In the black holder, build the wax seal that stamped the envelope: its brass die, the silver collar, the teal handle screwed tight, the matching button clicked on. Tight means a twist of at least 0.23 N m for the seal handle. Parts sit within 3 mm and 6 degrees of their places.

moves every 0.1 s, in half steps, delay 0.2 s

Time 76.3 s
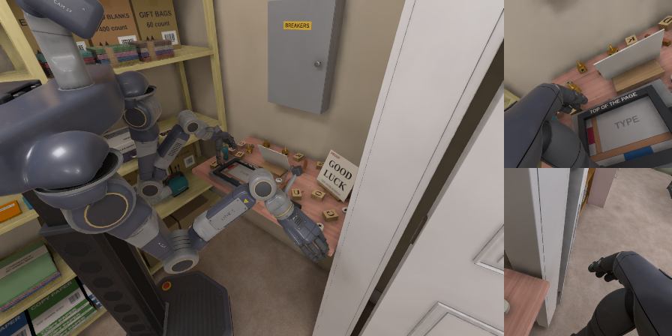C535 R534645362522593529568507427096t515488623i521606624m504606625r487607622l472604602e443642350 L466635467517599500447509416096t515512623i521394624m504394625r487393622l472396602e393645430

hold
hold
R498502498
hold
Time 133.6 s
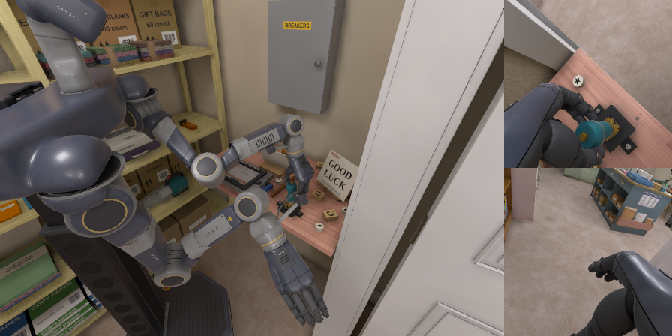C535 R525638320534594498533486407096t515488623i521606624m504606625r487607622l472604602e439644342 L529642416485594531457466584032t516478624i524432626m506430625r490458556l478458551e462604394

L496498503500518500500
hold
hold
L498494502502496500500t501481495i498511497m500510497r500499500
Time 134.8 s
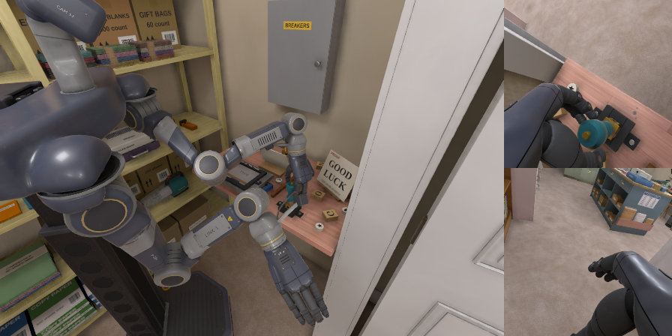C535 R525638320534594498533486407096t515488623i521606624m504606625r487607622l472604602e439644342 L529641416480594528447465577045t515484624i524424626m506424625r490459557l478459551e462604394

L501498506500402500500i500500501r500500503l500501503
L500498508500402500500i500502500r500500502l500500502e483500477
L500498508500400500500r500500502e485496477
L499498506500400500500r500500502l500500502e486498480
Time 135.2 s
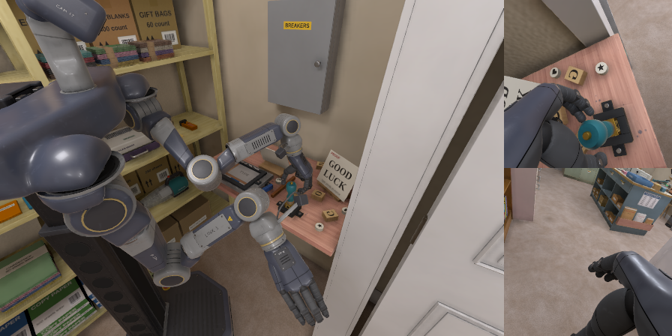C535 R525638320534594498533486407096t515488623i521606624m504606625r487607622l472604602e438644342 L530641417466594508409465521050t515486624i524420626m506421625r490460562l478461556e458604388

L497500507500400500500r500500502
L495500507500400500500r500500502l500500502
L493498506500400500500e493490487
L493498506500402500500e500484490
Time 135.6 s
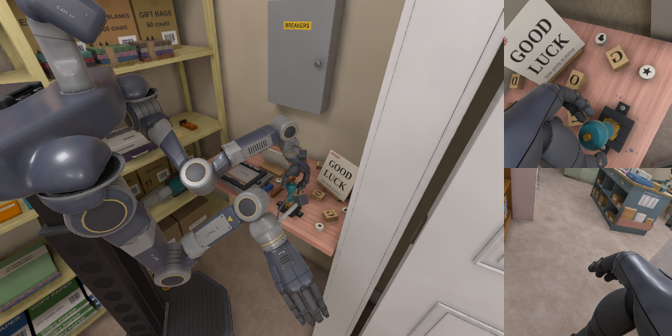C535 R525638320534594498533486407096t515488623i521606624m504606625r487607622l472604602e439644342 L530641417472594480424465445050t515486624i524421625m506421625r490460565l478460558e455604385

L493498504500402500500l501501501
L493500504500400500500
L492498502500400500500
L492498502500400500500
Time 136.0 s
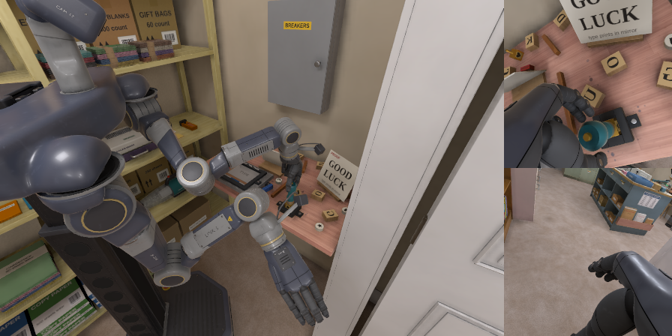C535 R525638320534594498533486407096t515488623i521606624m504606625r487607622l472604602e439644342 L529641417490594467472465410050t515486624i524421625m506421625r490460566l479461559e455601383

L492500502500400500500e522470506
L492500500500400500500e524468509
L491498498500400500500e525468513
L491498498500400500500e526468515
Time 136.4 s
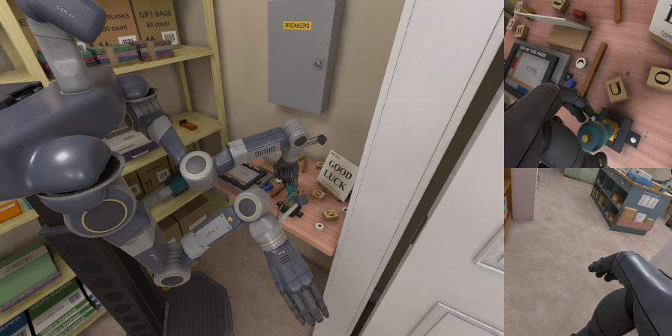C535 R525638320534594498533486407096t515488623i521606624m504606625r487607622l472604602e439644342 L529641417515594469541465416050t515486624i524421625m506421625r490460566l479461559e458596384

L493498497498400500500
L495498495498400500500
L495498495500408500500
L495498497500442500500
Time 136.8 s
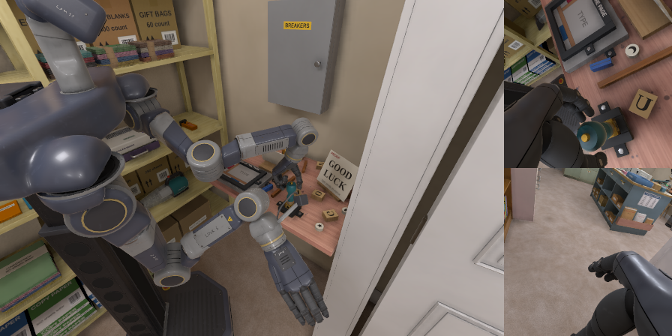C535 R525638320534594498533486407096t515488623i521606624m504606625r487607622l472604602e438644342 L529641417532594487588465467050t515486624i524421625m506421625r490460566l479461559e464589387

L498500498500478500500
hold
hold
L496500503t500496500i500504500m500504500
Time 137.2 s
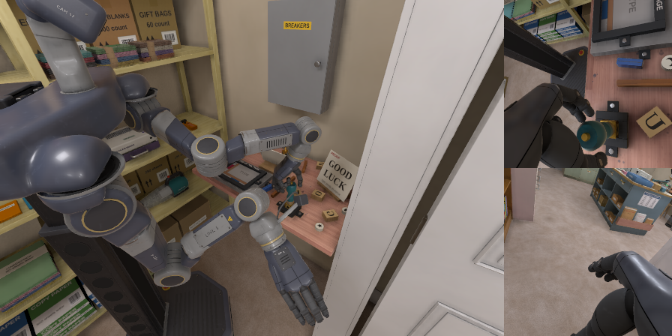C535 R525638320534594498533486407096t515488623i521606624m504606625r487607622l472604602e438644342 L528641417534594497593466491050t515486624i524421625m506421625r490460566l479461559e465588388

L497502505t500495500i500505500m500505500
Li500505500m500505500
Lt500496500i500505500m500505500
L498500500t500496500i500505500m500505500
Li500504500m500505500
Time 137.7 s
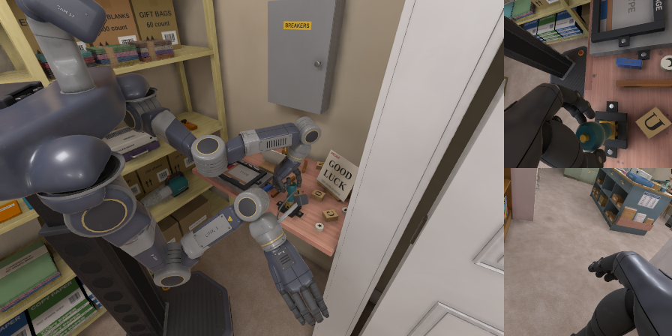C535 R525638320534594498533486407096t515488623i521606624m504606625r487607622l472604602e438644342 L528642417534594496593466490040t515481624i524427625m506427625r490460566l479461559e465588389

L498500500500504500500t499501500i500505500m500500499
L498500500500522500500i500505500
L498500502500546500500t501484497i499506499m500508498r500500499l500499499e493508493
L499500504500572498500t502470492i499510497m500514496r500500497l500500497
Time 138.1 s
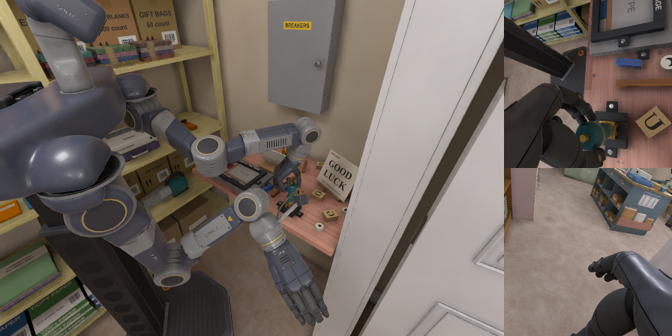C535 R525638320534594498533486407096t515488623i521606624m504606625r487607622l472604602e438644342 L528642417534594495593466487037t515482624i524431625m506428625r490460566l479461559e465589388

L501500504500590498500t501478495i499507498m500510498l501500497
L501498506500598500500t501477494i499510497m500511496r500500497l501499497e479526486
L503498505500602500500t501474492i498512496m499514495r500500497l501499497
L505500503500602500500t502470490i498514495m499516494
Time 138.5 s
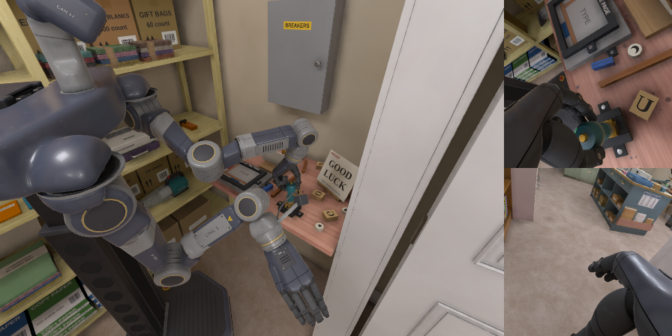C535 R525638320534594498533486407096t515488623i521606624m504606625r487607622l472604602e439644342 L529642417524594475566465433033t516478624i524431625m506430625r490460563l479461556e461593385

L504500501500602500500t501472491i498513496m499515494r500500497l500500498e480524490
L502498502500602498500m500515495l500500498
L504498499500600498500r500499497l500500498
L504500499500600500500l500499498
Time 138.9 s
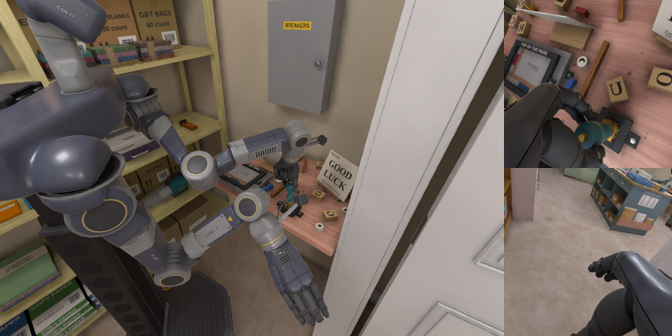C535 R525638320534594498533486407096t515488623i521606624m504606625r487607622l472604602e439644342 L529642417503594465510465407032t516477624i523431625m505430625r491460560l479460554e456599383

L504500499500602500500r499499498e494512501
L502498498500602500500t500473492r499499499
L501500496500602500500t501469490i499516496m500517494l500499499
L501500496500602500500t501470490i499515496r500499499
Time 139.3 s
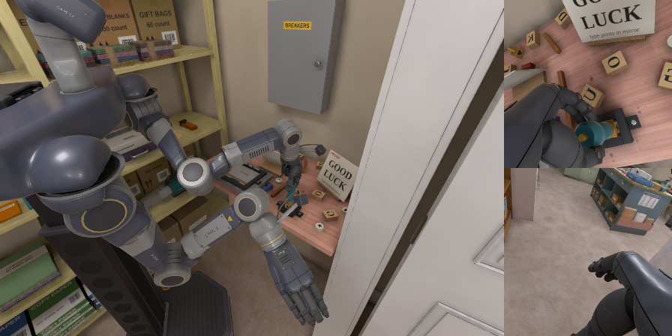C535 R525638320534594498533486407096t515488623i521606624m504606625r487607622l472604602e439644342 L530642417479594473443465426032t516477624i523431625m506430625r490459557l479459551e454603383

L499500496500600500500t500471491m500516494r500499499e513500514
L497500495498600500500t501467488i497516495m499518493r500498499
L497500495498602500500t502463486i497518494m499520492
L495500495500602500500t502462485i497519494m500521491
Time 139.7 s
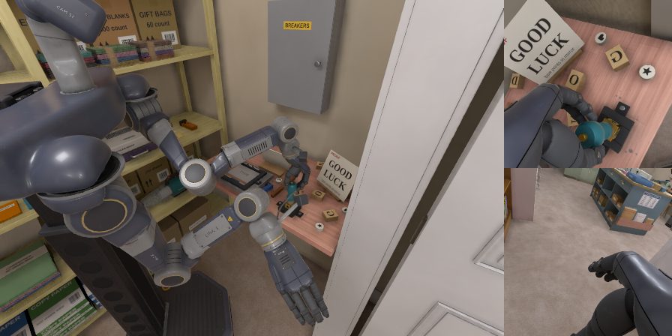C535 R525638320534594498533486407096t515488623i521606624m504606625r487607622l472604602e439644342 L530642416465594498406465494032t516477624i524432625m506430625r490458556l478458551e456604386

L493500495500602500500m500521491e521494522
L493500495500602500500
L493498497500602500500
L492500500500600502500
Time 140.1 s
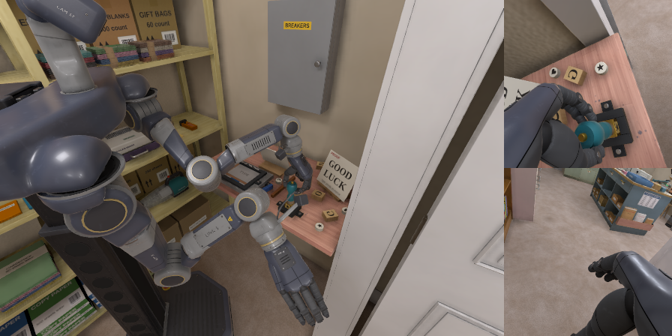C535 R525638320534594498533486407096t515488623i521606624m504606625r487607622l472604602e438644342 L530642416472594520423466554031t516477624i524432625m506430625r490457556l478458551e460603391

L492500500500594502500e522492526
L494500501500558500500
L496500503500520500500
hold
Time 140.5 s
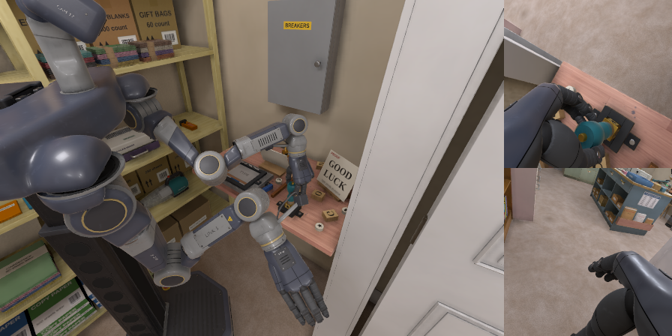C535 R525638320534594498533486407096t515488623i521606624m504606625r487607622l472604602e439644342 L529642416491594533476466591031t516477624i524432625m505430625r490457556l478458551e464603396

hold
L499498504t501471490i498514496m500516494
L499496504502494500500t500490498i499505499m500506498
L499496504502490500500t500501500i500499500m500499500
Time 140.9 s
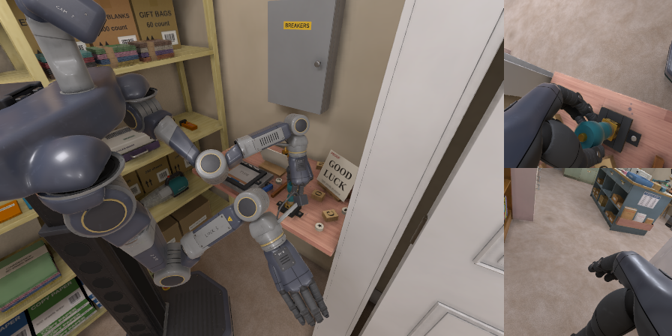C535 R525638320534594498533486407096t515488623i521606624m504606625r487607622l472604602e439644342 L529642416492594533479466592031t516477624i524432625m505430625r490457556l478458551e464603396

L498496502500484500500t500502500i500498500m500498500
L498498502500472500500t500502500i500497500m500497500
L500498502500458500500t500503500i500497500m500497500
L501498504502434500500t500508500i500492500m500493500r500502504l500501504
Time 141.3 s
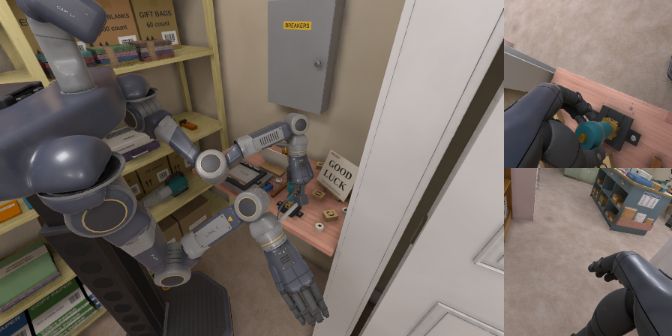C535 R525638320534594498533486407096t515488623i521606624m504606625r487607622l472604602e439644342 L529642416489594532470466589037t516480624i524429625m505427625r490457556l478458551e463603395

L503498504502412500500t499506500i500491500m501495500l500501503e485500477
L503500504500402500500t499503500r500502507l501502505
L501498506500400500500i500499500r500501504l500500503
L500500508500400500500r500500504l500500503e481500477
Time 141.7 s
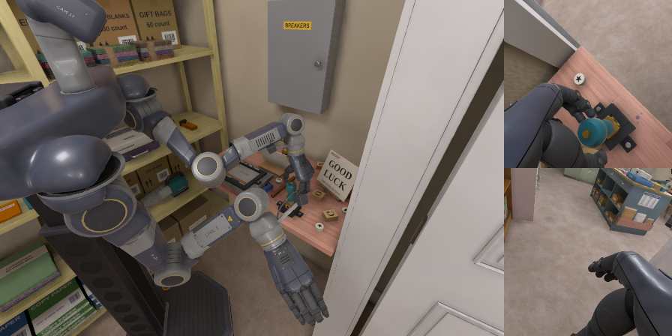C535 R525638320534594498533486407096t515488623i521606624m504606625r487607622l472604602e439644342 L530642416471594520423465553051t516486624i524419625m506421625r490459560l478460554e460603391

L500498508500400500500r500500502l500500503e483496477
L497498507500402500500i500501500r500500502l500500502e483496479
L495498507500402500500r500500502
L495498505500400500500l500501501
